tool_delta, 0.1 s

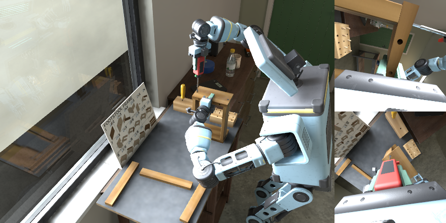R 136 786 1357, -2 100 1, 79 1 61, 42. L 211 959 1314, 45 0 89, 0 -100 0, 18. Base. Camera 2078, -2 62 78, 100 4 0

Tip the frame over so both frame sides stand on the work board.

R502499520498498503490 L500500500500500500482 B500500500
